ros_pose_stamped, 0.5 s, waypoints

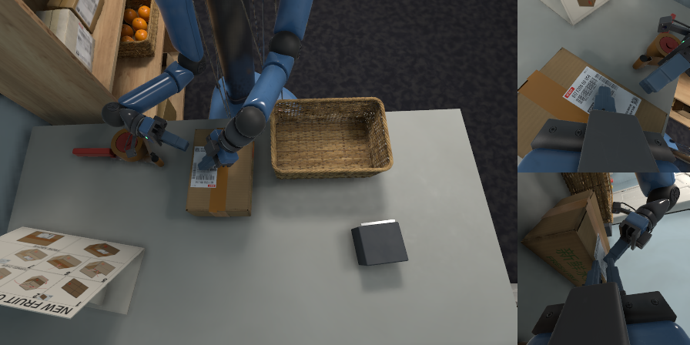R 381 -362 129, 74 65 -17, 15 9 98, 14. L 468 -330 123, -4 -71 -70, -100 6 0, 0. Base. Camera 782 -275 879, -28 10 -95, 43 90 -3
right_pose: {position: {x: 0.3809, y: -0.3621, z: 0.1287}, orientation: {x: 0.324, y: 0.693, z: 0.590, w: 0.256}}
right_gripper: {position: 0.0140}
left_pose: {position: {x: 0.4679, y: -0.3300, z: 0.1235}, orientation: {x: 0.632, y: -0.672, z: 0.264, w: 0.281}}
left_gripper: {position: 0.0000}
base: {forward: 0.0000, left: 0.0000, turn_left: 0.000}

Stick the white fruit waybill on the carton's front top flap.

right_pose: {position: {x: 0.3684, y: -0.4125, z: 0.1777}, orientation: {x: 0.473, y: 0.600, z: 0.607, w: 0.222}}
right_gripper: {position: 0.0504}
left_pose: {position: {x: 0.5081, y: -0.3510, z: 0.1202}, orientation: {x: 0.633, y: -0.672, z: 0.263, w: 0.280}}
left_gripper: {position: 0.0001}
base: {forward: -0.0002, left: -0.0002, turn_left: 0.000}
